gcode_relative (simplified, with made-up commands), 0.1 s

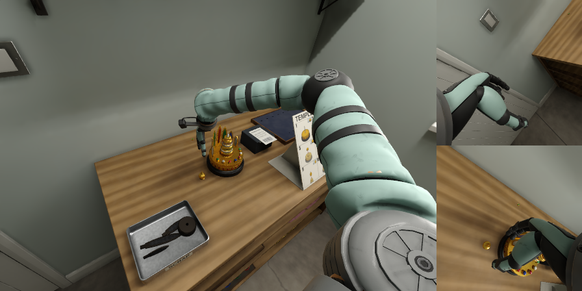R 552 -317 151, -31 12 -94, 87 -37 -33, 55, tips 13 5 105, 20 73 105, 5 73 105. L 437 326 339, 0 0 -100, -99 17 0, 46, tips 13 1 104, 13 -80 105, 5 -37 62. Base. Head -35 35. Camera 113 -50 594, 61 -47 -63, -57 -82 5

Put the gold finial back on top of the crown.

T1 G91 G1 X0.1 Y0.7 Z-20.2 A0.1 B0.0 C0.4 S55.5
T2 G91 G1 X0.0 Y0.0 Z0.0 A0.0 B0.0 C0.0 S46.6
